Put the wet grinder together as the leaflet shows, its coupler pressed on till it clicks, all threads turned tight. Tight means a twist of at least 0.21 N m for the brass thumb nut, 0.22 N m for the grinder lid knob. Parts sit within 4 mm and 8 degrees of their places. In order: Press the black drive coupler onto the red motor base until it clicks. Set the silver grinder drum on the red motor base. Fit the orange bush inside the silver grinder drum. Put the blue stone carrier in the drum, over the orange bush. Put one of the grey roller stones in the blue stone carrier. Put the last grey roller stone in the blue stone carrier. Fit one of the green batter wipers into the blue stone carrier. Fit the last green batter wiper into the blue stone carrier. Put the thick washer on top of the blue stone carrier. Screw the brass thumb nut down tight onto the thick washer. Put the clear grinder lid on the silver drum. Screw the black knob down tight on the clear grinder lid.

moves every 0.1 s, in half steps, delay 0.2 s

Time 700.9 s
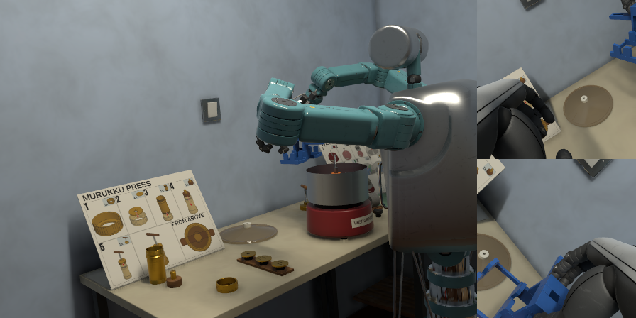C508 R554546681500600501420499560039t516519624i524573625m506573625e636498705 L523552610520597517566500425025t516481606i516425608m506457574e521521512

R550464410499492498500e506462477
R548472417497494499500e501468477
R541480431499496498500e501470480
R528490452
hold
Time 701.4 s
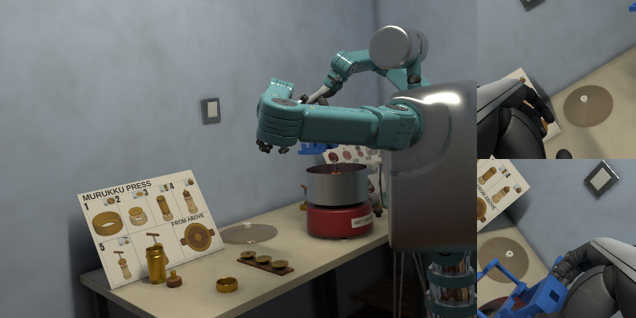C508 R566537660500600501417499556039t516519624i524573625m506573625e638489699 L523552610520597517566500425025t516481606i516425608m506457574e521521512

hold
hold
R500498500
Rt500520496 B500500499
B500501490
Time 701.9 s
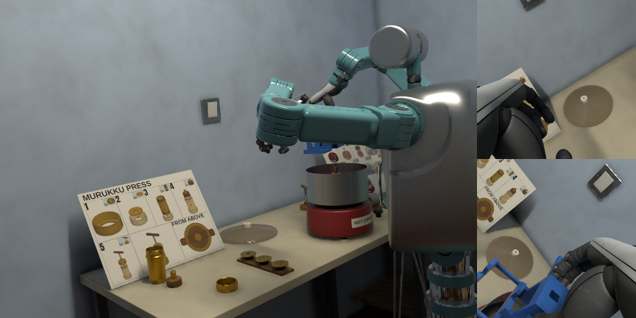C508 R568537657500600501417500556039t516519624i524573625m506573625e638487698 L523552610520597517566500425025t516481606i516425608m506457574e521521512

B500501473
B500500455
B500500444
B499500440
B499501444
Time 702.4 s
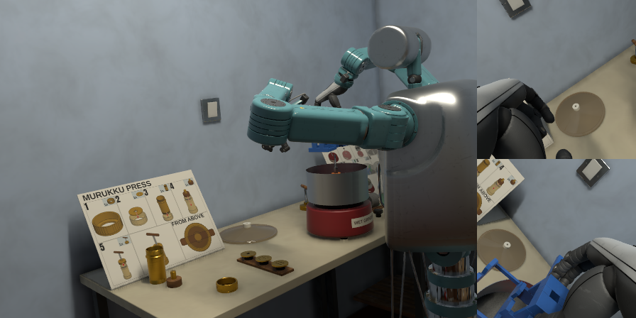C508 R577537665500600500424500565039t515519624i524573625m506573625e651487697 L527552624522597515556500417025t516481606i516425608m506457574e514521526

B500501455
B500500472
B500500489
hold
hold
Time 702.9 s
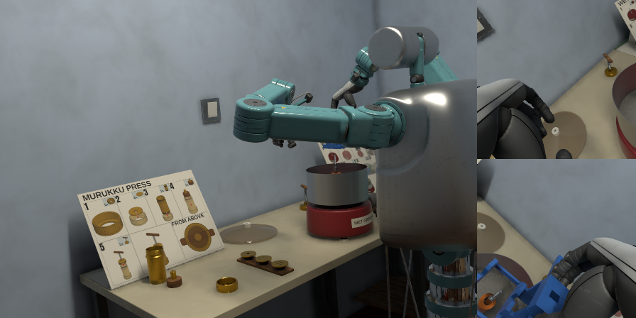C508 R590537673500600500434500575039t515519624i524573625m506573625e668487694 L535552639523597511544500410025t516481606i516425608m506457574e507521544

hold
hold
Rt502520496
hold
hold
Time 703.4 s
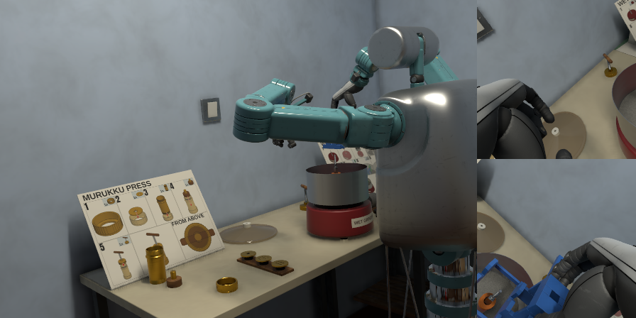C508 R589537672501600500434500575039t515519624i524573625m506573625e667487694 L534552638523597512544500410025t516481606i516425608m506457574e507521543

hold
R503514500
R504524501499498502500
R503520503
hold
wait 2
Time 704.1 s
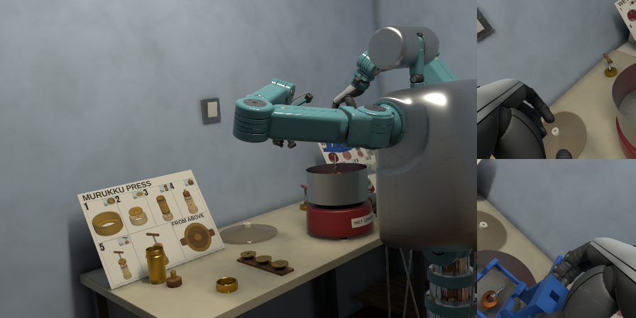C508 R590540673500600500433500574039t515519624i524573625m506573625e668489695 L534552639523597512544500410025t516481606i516425608m506457574e507521544

R480502493
R458504487500502500500
R445506484
R448510484
R465534488
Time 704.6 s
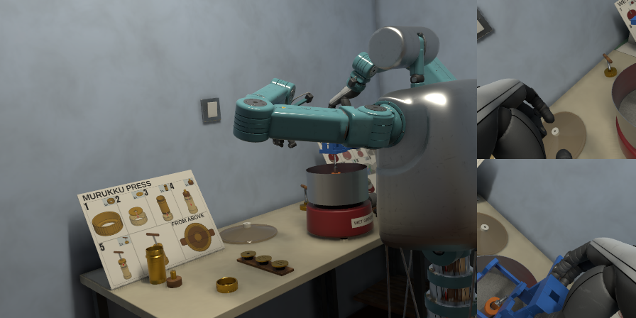C508 R583541670500600500434500575039t515519624i524573625m506573625e660488693 L534552638523597512544500410025t516481606i516425608m506457574e507521544

R483560496e467514501
R494576500
R498576499
R501562498
R500544500
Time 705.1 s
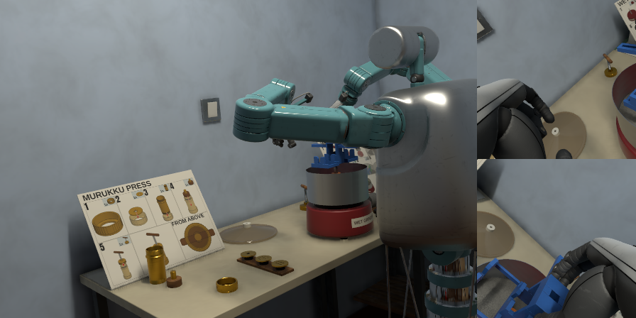C508 R578556669500600500434500575039t515519624i524573625m506573625e652493694 L534552638523597512544500410025t516481606i516425608m506457574e507520543

R500532500500502500500
R501528498
R501516498
hold
hold
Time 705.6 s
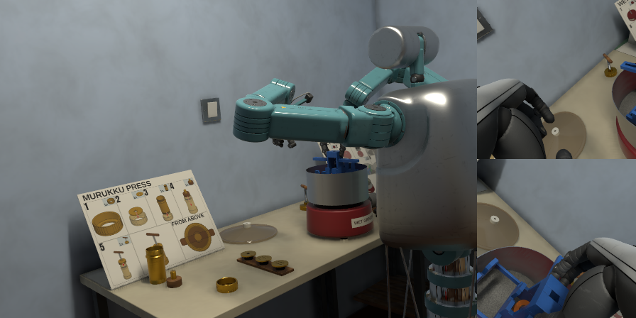C508 R578565669500600500434500575039t515519624i524573625m506573625e649497696 L534552638523597512544500410025t516481606i516425608m506457574e507520543

R500516500
R499534502e489510501
R500536500t503520496m499491498
R500526500
R500520500
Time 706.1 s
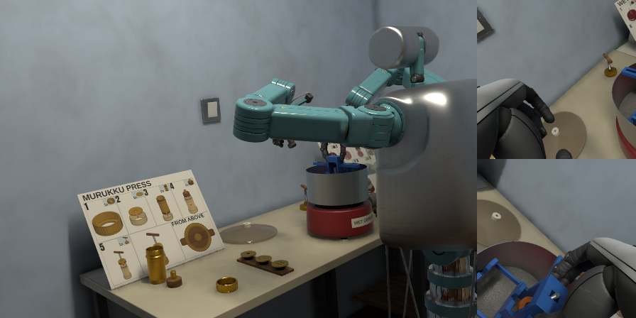C508 R578570669500600500434500576039t515519624i524573625m506573625e647498696 L534552638523597511544500410025t516481606i516425608m506457574e507521543

R500520500
R500522500
R500522500
R500522500
R501520498
